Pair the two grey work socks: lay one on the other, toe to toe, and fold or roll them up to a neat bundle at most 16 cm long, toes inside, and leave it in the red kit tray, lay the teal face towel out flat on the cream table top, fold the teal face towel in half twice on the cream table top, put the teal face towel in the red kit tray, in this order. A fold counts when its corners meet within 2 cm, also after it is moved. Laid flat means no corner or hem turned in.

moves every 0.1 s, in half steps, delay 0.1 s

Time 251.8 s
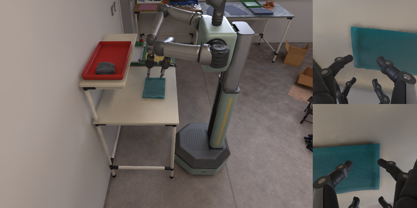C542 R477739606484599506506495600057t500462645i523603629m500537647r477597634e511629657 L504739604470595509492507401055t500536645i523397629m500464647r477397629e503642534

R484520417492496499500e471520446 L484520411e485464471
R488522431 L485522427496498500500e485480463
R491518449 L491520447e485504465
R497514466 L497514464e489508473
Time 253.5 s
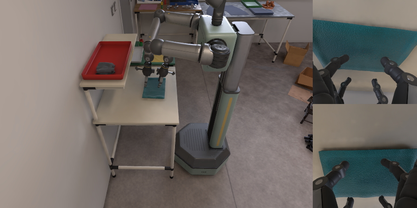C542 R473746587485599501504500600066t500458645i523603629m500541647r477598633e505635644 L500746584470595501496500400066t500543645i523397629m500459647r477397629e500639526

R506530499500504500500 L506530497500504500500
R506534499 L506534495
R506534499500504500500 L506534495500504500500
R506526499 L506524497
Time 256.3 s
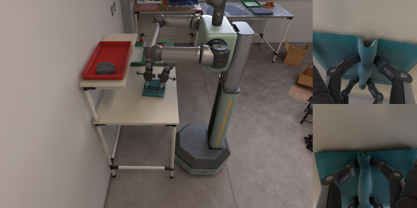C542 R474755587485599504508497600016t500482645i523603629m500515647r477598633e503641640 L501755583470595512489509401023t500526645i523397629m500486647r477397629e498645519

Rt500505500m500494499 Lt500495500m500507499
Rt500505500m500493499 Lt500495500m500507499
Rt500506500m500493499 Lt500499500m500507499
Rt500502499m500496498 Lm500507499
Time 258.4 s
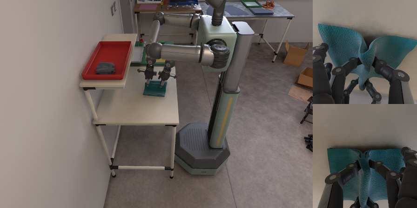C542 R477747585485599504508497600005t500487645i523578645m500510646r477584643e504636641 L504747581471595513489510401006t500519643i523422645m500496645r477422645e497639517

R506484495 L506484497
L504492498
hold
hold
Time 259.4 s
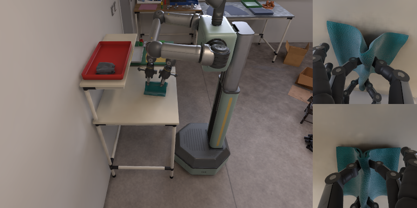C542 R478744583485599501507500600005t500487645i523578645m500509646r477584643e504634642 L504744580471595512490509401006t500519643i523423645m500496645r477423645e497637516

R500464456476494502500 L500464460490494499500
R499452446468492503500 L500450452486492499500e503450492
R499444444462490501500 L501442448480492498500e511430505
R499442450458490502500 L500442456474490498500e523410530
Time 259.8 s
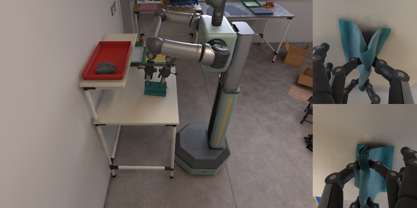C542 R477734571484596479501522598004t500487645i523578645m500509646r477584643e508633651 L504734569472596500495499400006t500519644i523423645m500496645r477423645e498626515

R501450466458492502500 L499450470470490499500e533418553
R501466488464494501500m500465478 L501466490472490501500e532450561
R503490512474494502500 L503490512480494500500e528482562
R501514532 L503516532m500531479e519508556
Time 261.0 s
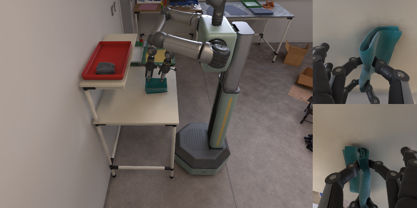C542 R478744596484597481501519598004t500487645i523578645m500509646r477584643e517638667 L505744594473596508494507400006t500519644i523423645m500496645r477423645e502635531

R503536554538506499500e465490449 L507538556536510499500t500478490
R502528544534506501500e470496453 L506530548532510499500
R503522534528504499500m500464477 L507526535526508500500
R502514522518502500500 L504514524518504500500m500533477
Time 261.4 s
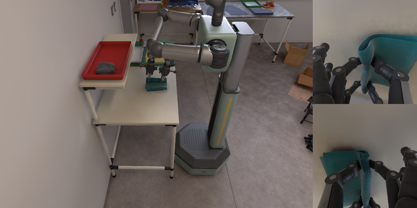C542 R479751607485599506505495600004t500488644i523578645m500510646r477584643e511637658 L505751605475592530488528405005t500518643i523423645m500495646r477423645e499645525

R503510510510502501500 L503508512512502501500
R500502504
R500498500502500500500
L504500498
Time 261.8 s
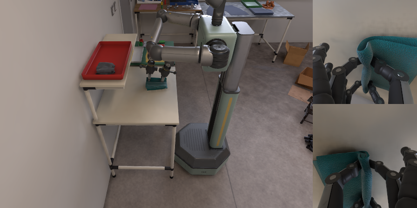C542 R479752609485598511506490599004t500488644i523578645m500510646r477584643e510638656 L505752607475590535487532406005t500518643i523423645m500495646r477423645e499647524

R502498496
R502496496 L504498498
R501492492498500500500 L503492494498500500500
R501486486494500501500 L503486486494500501500
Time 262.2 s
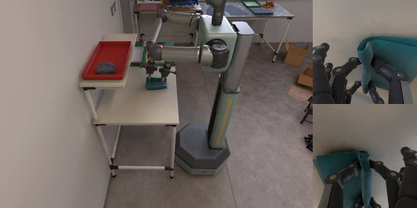C542 R479751608485598510505491599004t500488644i523578645m500510646r477584643e510637656 L505752607475591534487532406005t500518643i523423645m500495646r477423645e499646523

R500476478488498501500 L502476478490498501500
R499466470486498501500 L501466470486496501500
R500452460486498501500 L501452462486496501500
R500442454488498501500 L502444456488496501500e497454488
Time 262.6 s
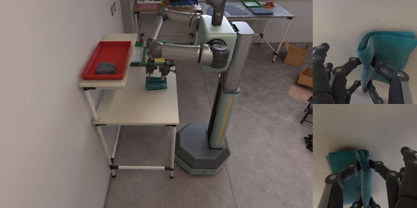C542 R479745602484599501504500600004t500488644i523578645m500509646r477584643e512635659 L505745601474593526488523403005t500518643i523423645m500495646r477423645e499640524

R500436454496498500500 L500436454496498500500e493446467
R498432458508500499500 L500432458506502499500
R499426464518504498500 L501428466518504498500
R499426472526504500500e474438416 L502430476526506498500
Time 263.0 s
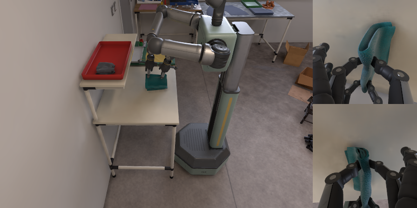C542 R478731594485599505505496600004t500488644i523578645m500509646r477584643e509626651 L505731593474592530488528405005t500518643i523423645m500495646r477423645e497630511

R500436482528504499500e480432411 L503438484526508498500
R503448490524504500500e489438419 L503450492522508500500
R502464498518504500500e496454438 L504466498516506501500
R502480502512502499500e500468454 L502480500512502499500
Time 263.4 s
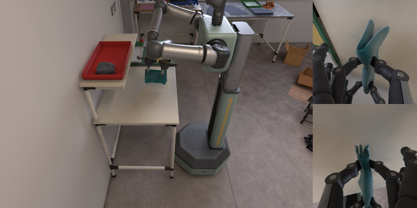C542 R478720591485596522507479597004t500488644i523578645m500510646r477584643e506613635 L505720590477586546483543411005t500518643i523423645m500495646r477423645e496628495

R502498498e497488468 L502498498
R501512488502500500500e493500472 L501514490
R500526478e489514469 L502528478
R499536466498500500500 L501538466498500500500
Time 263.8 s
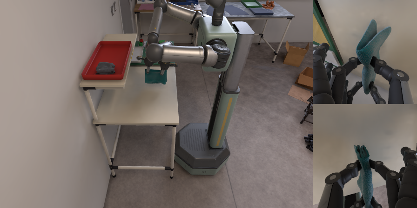C542 R478722589486596524508476597004t500488644i523578645m500510647r477584643e505612629 L505722589477585548483545412005t500518643i523423645m500495646r477423645e495631491

R500544452496500500500 L502544452496500500500
R501546444492498501500 L501546442492498501500
R500542438488498501500 L500542436488496501500e502514474
R500540434482498502500e489548487 L500540436484496501500e501502484
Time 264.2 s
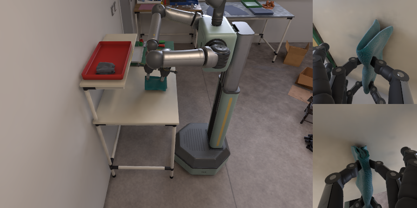C542 R477732578486597519507482598004t500488644i523578645m500510646r477584643e502620622 L504732576476587542485540409005t500518643i523423645m500495646r477423645e496636484

R500540434478496502500 L500538434480494500500e500498496
R498540436474496502500 L500538434474492500500
R498540434470496501500 L500540434470492501500
R498540436466494501500 L498540436468492503500
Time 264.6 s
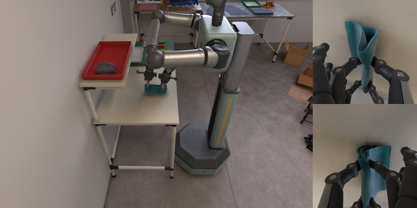C542 R477741562485599501504500600004t500488644i523578645m500509646r477584643e501630622 L504741561474593525489523403005t500518643i523423645m500495646r477423645e496635486

R501538440466494503500 L498538438468492503500
R501534444470496503500 L499536444470490503500e496504549
R500528452476496502500 L500530454474492502500
R501522462480496502500 L501522464480494502500
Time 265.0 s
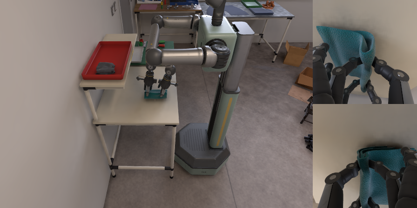C542 R476749550484597480501521598004t500487645i523578645m500509646r477584643e500640626 L503749549472596503495502400005t500519644i523423645m500496645r477423645e495637495

R502514478486498501500 L502512476486496501500
R501508488 L503506486492498501500
R501502494496500500500r500503498 L501502494m500532478
R502502496
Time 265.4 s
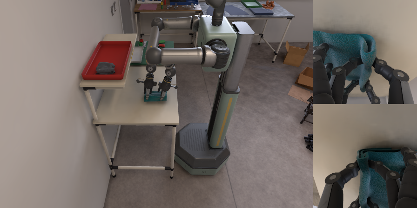C542 R476751546484595474500526597004t500487645i523578645m500509646r477587641e500643627 L503751545472596497497495400005t500519644i523423645m500496645r477423645e495638497

hold
hold
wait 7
Rt500523488i500501500m500467479r500503498 Li500499500m500530480r500499500
R502500498t500511494i500508496m500481489r500508495 Lt500488495i500491496m500515490r500491496
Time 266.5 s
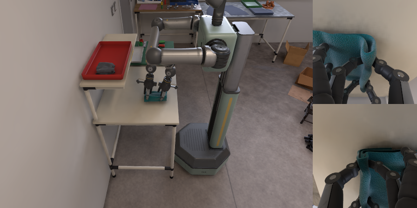C542 R476751546484595474500526597004t500487645i523578645m500509646r477588641e500643626 L503752545472596497497496400005t500519644i523422645m500496645r477422645e495638497

R502498496t500492499i500519489m500506499r500513490 L502496498t500504500i500486492m500490500r500486492
R502496496t500482500i500519488m500520501r500509493 L504492496t500512501i500483489m500475502r500483490
R502494496t500481500m500522501r500508493 L503490494t500514501i500485490m500474501r500485490
R502490496t500483500i500506495m500520501r500508493 L501490494t500512501i500487490m500479501r500487490
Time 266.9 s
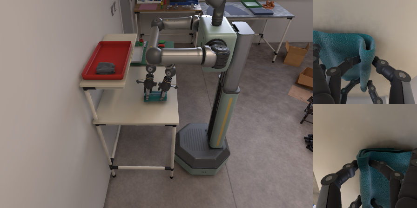C542 R476751545484595473500527596031t500474645i523597634m500523646r477598633e500643626 L503750544472596497497496400032t500527644i523405635m500477646r477404635e495637497

R502482498t500493500i500504497m500508500r500505495 L502484498t500506500i500492494m500492500r500493494
R502472504t500498500m500501500r500503498 L502474504498500500500t500502500m500499500
R506464520504502500500t500501500i500504496 L504464518
R510462539510502499500i500503497 L507462537496500502500t500499500
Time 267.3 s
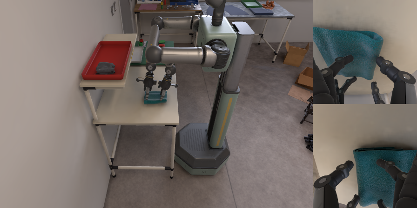C542 R476745546484595474500526596046t500467645i523600632m500531647r477603629e501639628 L503745545472596496497495400046t500532645i523397629m500469646r477398630e495633498

R509468559514504499500 L512470561494502505500t500495500m500504500e507478580
R511482577514506499500t500505499i500501500m500492498r500498502 L513482581492502503500m500505500e516470609
R514500583512506499500t500501500i500501499m500499500r500499500 L514500583494500503500t500495499i500501501m500509498r500501500e522482608
R513510577t500501500m500498500 L513512575496500502500t500499500i500501500m500501500r500499499
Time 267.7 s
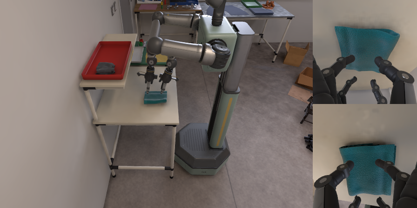C542 R478741562483597484504517598040t500469644i523602629m500527646r477602629e502633635 L505742561470595492496491401037t500528645i523397629m500474646r477399630e498628518

R509512555504502500500t500506499i500498501m500491498r500498501 L509514553t500498500m500503500r500499499
R505510532t500500501i500502498m500500501r500502498 L505510532t500500501i500499499m500498501
R503506512t500500501i500502498m500502501r500502498 L505504512i500496496r500497497
Ri500502498r500502498 L504500500i500496496
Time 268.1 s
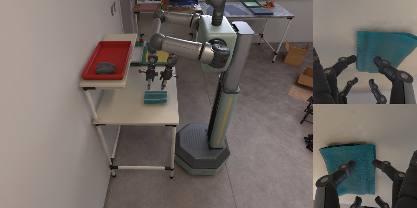C542 R479744570484598485505516599037t500471645i523598633m500525646r477598633e504634642 L507744569469595491496489401035t500528645i523400632m500475646r477400631e500631526

Ri500503498r500502498 Lr500497497
Ri500505496 Li500498498
Ri500504496r500503497
Ri500503497 Li500498498
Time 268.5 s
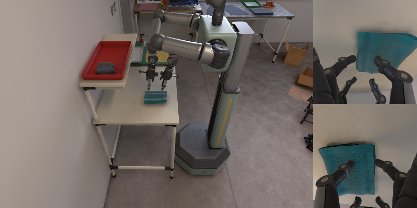C542 R479744570484598485505516599040t500470645i523601631m500528647r477596635e504634642 L507744569469595491496490401036t500528645i523401632m500474646r477400631e500631526

R502502498i500502498 L502502500
R502508498i500503498 L502508498
R502518500r500505496 L502520498
R502530502i500503497 L502532498i500497498
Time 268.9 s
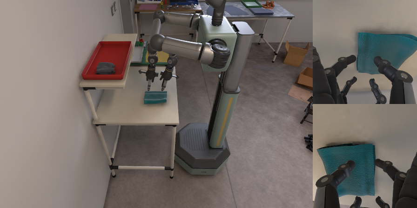C542 R479746570484598485505516599040t500470645i523601631m500528647r477595635e504635641 L507746569469595491496490401036t500528645i523402633m500474646r477400631e500633527

R502538502 L502538498
R502540502i500501499r500504496 L502540500i500496496
R502534502r500504496 L502534500i500497497
R502524502 L502524498
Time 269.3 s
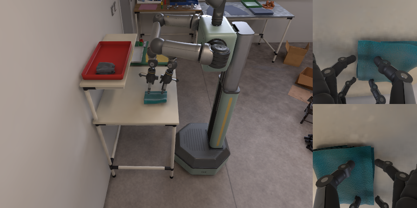C542 R480755571484598486505515599040t500470645i523602629m500528647r477599633e503641641 L507755569469595491496490401036t500528645i523399630m500474646r477400631e500639528

R502512498t500504500m500496500 L502512498t500496499m500503500r500498498e495520490
R502504496t500506500m500494500 L502506496502502500500t500494500m500504500e495512486
R501502494502500500500 L501506494504502500500t500495500m500504500
R499502494t500506500m500495500 L501504494t500501500m500504500r500497497
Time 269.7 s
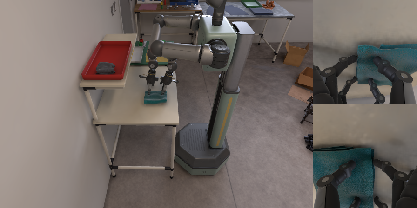C542 R480756570483598486505515599033t500473645i523603629m500523647r477599633e503642640 L507756568469595491495489401031t500526645i523398629m500477646r477401632e500641527

R499502494504500500500t500506500m500494500e494496480 L502506496504500500500t500502500m500504500
R502502496t500506500m500494500 L501506494t500502500m500504500
R502502496t500506500m500494500 L501506492504500498500m500504500
R502502496t500506500m500494500 L501506492504500498500m500504500
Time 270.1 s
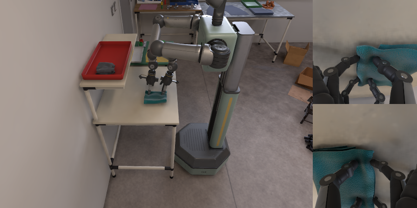C542 R479756569484598486505515599022t500477646i523603629m500517647r477599633e503641637 L506756568469595493495491401026t500525644i523398629m500481646r477401632e499641526

R501502494504500500500t500507500m500494500 L501504492504500500500m500505500
R499502494t500507499m500494499 L501504492504500500500m500505500
R500502496504500500500t500501499m500494499 L501506490m500505500
R502504496504502500500m500494499 L501506490504500500500m500505500
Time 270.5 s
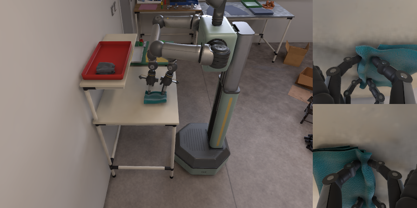C542 R479756568484598488505513599013t500482645i523603629m500512647r477599633e502641636 L506756567469595494495492400020t500524643i523398629m500486647r477401632e499641524

R502504496504502500500m500494500 L501506490m500505500
R499502494m500494500 L501506490504500498500m500506500
R499502492504500500500m500493499 L501506490m500506500
R501502492m500492499 L501506490504500500500m500507499
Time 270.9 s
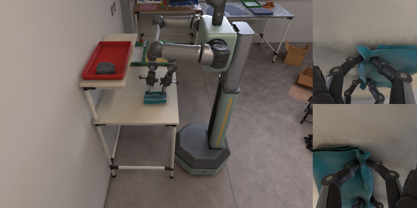C542 R479756567484598489505512599011t500481645i523603629m500509648r477599633e502641633 L506756566469595495495494400015t500523643i523398629m500491647r477401632e498640522

R501502492t500499501m500492499 Lm500507499
Rt500508497i500498502m500484492r500503498 Lm500507499
Rt500519493i500494505m500471482r500499500 L501506494m500506499
Rt500527488m500462473r500496503 Lt500494500i500502502m500514493r500498498
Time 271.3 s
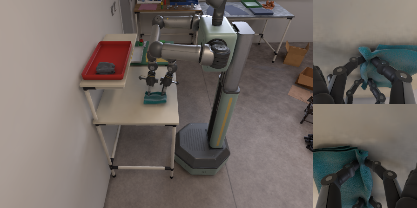C542 R479756566484598490505511599005t500481644i523601631m500504646r477599632e501641632 L506756566469595496495494400009t500523643i523398629m500496647r477401632e498640521

Ri500494505m500465475r500494505 Lt500485496i500505505m500526483r500501500
Ri500494505m500466476r500494505 Lt500478492i500506505m500533475r500504503
Ri500493505r500493505 Li500506505r500505504
R500494498i500493505 L504498496i500506505m500531477r500504503
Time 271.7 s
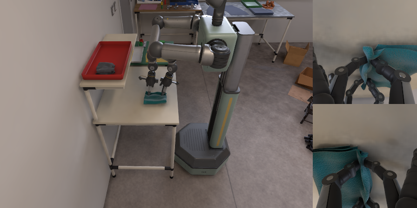C542 R479756566484598490505511599003t500483644i523593637m500504646r477592638e501641632 L506756565469595496495494400002t500520643i523403634m500500645r477407638e498640521

R501486494i500494504r500495503 L503488492t500480492i500507505r500503502
R501470488i500494504r500495503 L501474486t500480492i500507505
R501458484r500495503 L500462482
R501460484r500495503 L503462484i500505503r500502501
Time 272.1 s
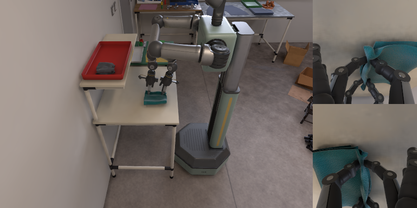C542 R479750564484598490505511599003t500483644i523586642m500504646r477586641e501638631 L506751563469595497495495400002t500519643i523410640m500500645r477411640e497636518

R503474490r500496502 L503472490r500503502
R501486494 L502484496i500503502r500503502
R502494498r500498501 Li500503502r500503502
Rr500498501 Lr500501501
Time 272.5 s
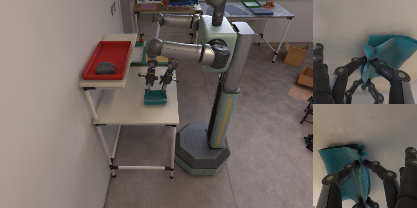C542 R479747563484598490505511599003t500483644i523585642m500504646r477582643e501636631 L506747561469595497495495400002t500519643i523414642m500500645r477414642e497634516

Rr500498501 Li500501500
Lr500499499
Lr500498498
R502500502r500499500 Li500503501
Li500504502r500502501
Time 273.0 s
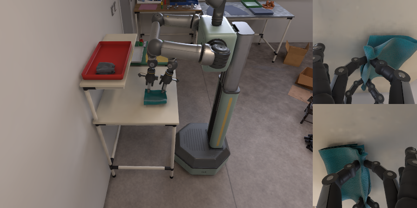C542 R479747563484598490505511599003t500483644i523585642m500504646r477581644e501636631 L506747561469595497495495400002t500519643i523416642m500500645r477413641e497634516

Rr500498500 Li500505502r500505503
Rr500498501 Li500504502r500506503
hold
Li500502501
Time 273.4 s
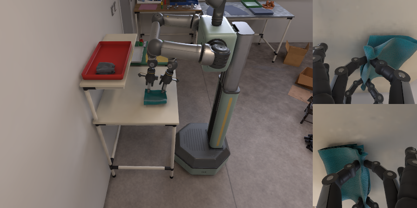C542 R479747563484598490505511599003t500483644i523585642m500504646r477578645e501636631 L506747561469595497495495400002t500519643i523421645m500500645r477418644e497634516

R502496498 L502496498r500503501
R502490496 L501490494r500504501
R501480490502500500500 L501480490r500503501
R501468484 L501468484502500500500
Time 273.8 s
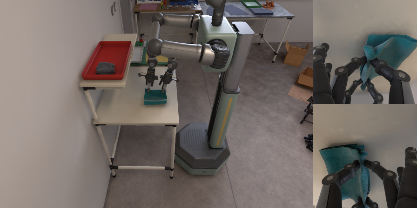C542 R479745562484598491505510599003t500483644i523585642m500504646r477578645e501635630 L506745560469595497495495400002t500519643i523422645m500500645r477422645e497632515

R500454476502500502500 L498456478e499462468
R499442472504500502500 L497444472502500500500e500450456
R499432470504500500500 L499432472502500500500e504444451
R497422472504500500500 L500422474504500500500e507440441
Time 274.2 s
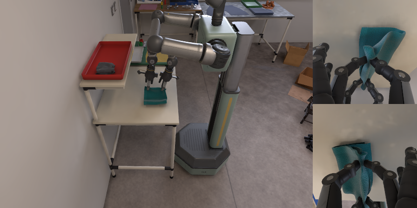C542 R478733557484598493505508600003t500483644i523585642m500504646r477578645e501627625 L505734555470595499494497400002t500519643i523422645m500500645r477422645e497622506

R498416478504500500500 L498414478504500500500e513438441
R499414484504498500500 L499412484t500480492e520432452
R499410494504498500500 L497412494502500500500e533412467
R501412508504500500500 L499414508e536414477
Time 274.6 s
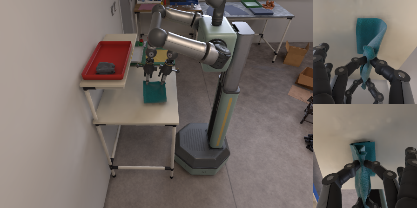C542 R477715553484599495504506600003t500483644i523585642m500504646r477578645e504616623 L504715552470595502494500400002t500519643i523422645m500500645r477422645e502605496

R500416522504500500500 L502416522502500500500m500532476e533436485
R499418532e528436522 L501420534504498500500e528452493
R500426542502500500500e535430527 L500426544
R503432552504500500500 L501432554
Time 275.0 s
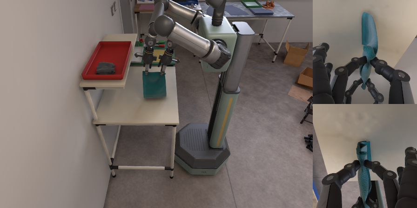C542 R477697560484599497504504600003t500483644i523585642m500504646r477578645e510602628 L504697559470595504495502400002t500519643i523422645m500500645r477422645e509593495

R504442562 L504442562502500500500
R502448570502498500500 L505450572
R503460574e541464554 L503460574e523474556
R503468576e545462554 L503468576e536466565
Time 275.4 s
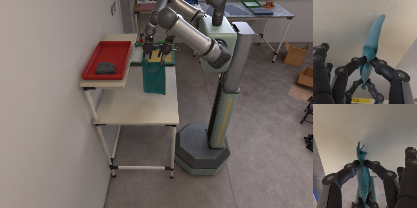C542 R477686574484599498504502600003t500483644i523585642m500504646r477578645e517594640 L504686573470595504495503400002t500519643i523422645m500500645r477422645e513587505

R507474576 L505476576e532476567
R507482578 L507484578e520494568
R505490576 L505490576e514506565
R502494568 L504494568e515508559
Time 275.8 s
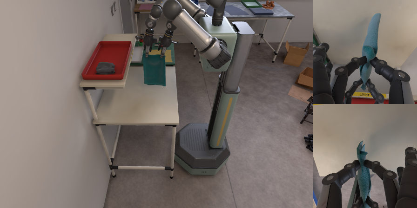C542 R478682591484599498503503600003t500483644i523585642m500504646r477578645e526592654 L505683590470595504495502400002t500519643i523422645m500500645r477422645e519584520

R503494560 L503494560
R504492546502500500500 L504494546
R505494534 L505494534502500502500
R504496522 L504496522
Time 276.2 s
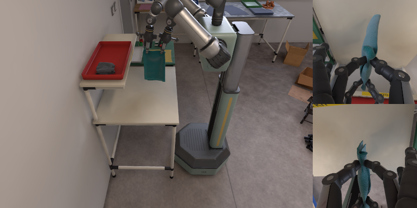C542 R479682602484599498503502600003t500483644i523585642m500504646r477578645e531593662 L506682602470595504495503400002t500519643i523422645m500500645r477422645e522586530

R501498512 L501498512
hold
L502498498
R504498498
